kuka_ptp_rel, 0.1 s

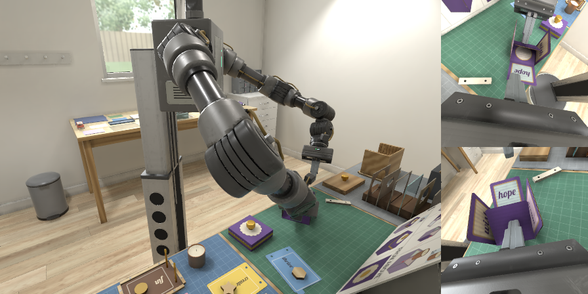R joints 45 55 -95 100 -11 4 -136, 431 -208 38, 26 73 -64, 94 -34 0, 0. L joints 61 8 -81 62 -58 13 -154, 502 -67 92, -24 -67 -71, -94 33 0, 0. Torso joints 876. Base. Camera 242 -913 524, -11 93 -35, 99 11 -1

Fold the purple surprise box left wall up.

R: PTP_REL {A1 1.27, A2 2.18, A3 0.26, A4 2.31, A5 -1.71, A6 -0.48, A7 0.79}
R: GRIP(0.3)
L: PTP_REL {A1 -0.20, A2 0.10, A3 -0.66, A4 -1.42, A5 0.36, A6 1.04, A7 -1.21}
